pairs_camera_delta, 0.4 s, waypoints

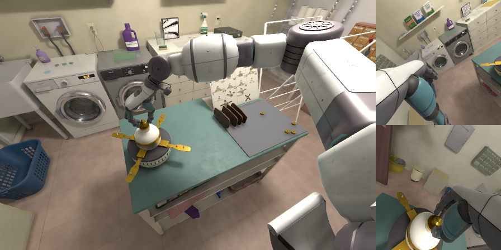R -200 -17 633, -1 69 73, -96 19 -19, 29, tips 21 33 153, 34 83 155, 9 83 154. L -592 46 133, 0 69 72, 42 66 -63, 119, tips 21 14 152, 30 -130 154, 6 -130 154. Base. Head -25 46. Camera 685, 0 -69 -72

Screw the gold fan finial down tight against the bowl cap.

R: position x=-1 y=+0 z=+1 rotation rx=+0.2 ry=-27.6 rz=-29.0 grip=-1 thumb thumb_x=+0 thumb_y=+0 thumb_z=+0 index index_x=+0 index_y=+1 index_z=+0 middle middle_x=+0 middle_y=+0 middle_z=+0 | L: position x=-1 y=+1 z=+0 | base forward=+0 left=+0 turn_left=+0.0 | head pan=+0.1 tilt=+0.0
